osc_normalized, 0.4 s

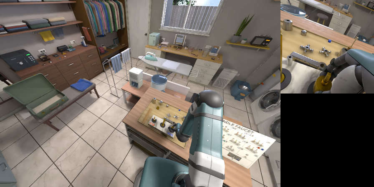R 479 28 77, 14 31 -94, 91 -42 0, 28, tips 16 24 124, 25 66 126, 6 67 124. Base. Camera 17 199 941, 66 22 -72, 32 -95 0

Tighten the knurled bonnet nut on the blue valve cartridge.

[0.000, 0.001, 0.002, 0.014, -0.014, -0.025, -0.04, -0.007, -0.055, 0.001, -0.006, 0.082, -0.002, 0.001, 0.087, 0.002, 0.000, 0.000, 0.000]
